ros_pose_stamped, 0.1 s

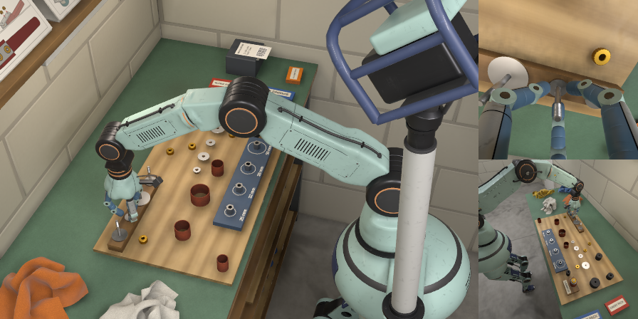R 626 63 58, -1 0 -100, 26 97 0, 25, tips 0 -20 147, 18 10 147, -18 10 147. Base. Camera 47 1005 1268, 20 -69 -69, -96 -28 0
pose: {position: {x: 0.6262, y: 0.0632, z: 0.0581}, orientation: {x: -0.130, y: -0.992, z: 0.002, w: 0.003}}
gripper: {position: 0.0247}
thumb: {thumb_x: 0.0000, thumb_y: -0.0205, thumb_z: 0.1467}
index: {index_x: 0.0176, index_y: 0.0101, index_z: 0.1466}
middle: {middle_x: -0.0176, middle_y: 0.0101, middle_z: 0.1466}
base: {forward: 0.0000, left: 0.0000, turn_left: 0.000}

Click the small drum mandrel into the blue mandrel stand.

pose: {position: {x: 0.6258, y: 0.0632, z: 0.0552}, orientation: {x: -0.130, y: -0.992, z: 0.002, w: 0.002}}
gripper: {position: 0.0250}
thumb: {thumb_x: 0.0000, thumb_y: -0.0203, thumb_z: 0.1460}
index: {index_x: 0.0178, index_y: 0.0105, index_z: 0.1464}
middle: {middle_x: -0.0178, middle_y: 0.0105, middle_z: 0.1464}
